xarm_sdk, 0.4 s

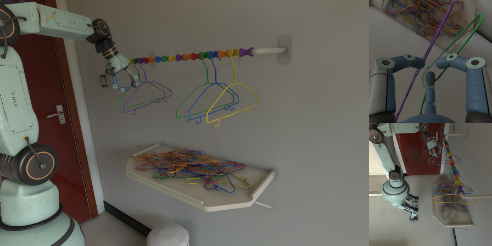R 406 27 391, 43 -13 -89, 7 99 -11, 22, tips 0 -19 133, 17 9 133, -16 9 132. Base. Camera -210 -760 490, 74 62 -27, 62 -78 -7
arm.set_servo_cartesian([405.8, 27.1, 391.5, -172.9, 26.0, 178.8])
arm.set_gripper_position(133)
arm.move_thumb(0.0, -19.4, 132.8)
arm.move_index(16.5, 9.4, 132.7)
arm.move_middle(-16.5, 9.4, 132.4)
base.move(0.0, 0.0, 0.0)

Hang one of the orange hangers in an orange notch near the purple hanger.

arm.set_servo_cartesian([374.6, 7.1, 403.7, -168.9, 25.9, 173.9])
arm.set_gripper_position(132)
arm.move_thumb(0.0, -19.4, 132.9)
arm.move_index(16.7, 9.4, 132.3)
arm.move_middle(-16.8, 9.4, 132.5)
base.move(0.0, -0.1, 0.0)
